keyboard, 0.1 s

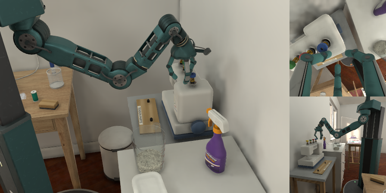R 124 608 1097, 0 100 0, -76 0 -65, 43, tips 0 -28 151, 27 16 152, -27 15 152. Base. Camera 909, -3 53 85, 100 5 0

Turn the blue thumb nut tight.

> d4 w6
